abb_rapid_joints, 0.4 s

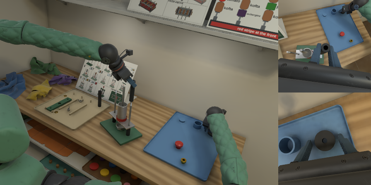R joints -34 96 38 91 78 -67 -145, 741 -828 24, 44 -23 -87, -46 -89 0, 73. L joints 141 6 -101 99 -65 48 40, 586 -343 340, 37 -52 -77, -82 -58 0, 21. Torso joints 384. Base. Camera -399 -463 843, 87 7 -48, 14 -98 11
T_ROB_R: MoveAbsJ [-34.4,96.4,37.5,90.8,78.1,-67.3,-144.6], vmax, fine, tool0;
T_ROB_R: g_MoveTo 72.5;
T_ROB_L: MoveAbsJ [141.1,6.4,-100.7,98.6,-65.0,47.6,39.9], vmax, fine, tool0;
T_ROB_L: g_MoveTo 20.7;
Set_torso [384.3];
Set_base [0.0,0.0,0.0];

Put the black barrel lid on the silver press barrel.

T_ROB_R: MoveAbsJ [-34.4,96.3,37.5,90.8,78.2,-67.3,-144.6], vmax, fine, tool0;
T_ROB_R: g_MoveTo 46.5;
T_ROB_L: MoveAbsJ [140.7,6.0,-102.0,99.9,-66.7,45.7,41.5], vmax, fine, tool0;
T_ROB_L: g_MoveTo 15.0;
Set_base [0.0,0.1,0.0];
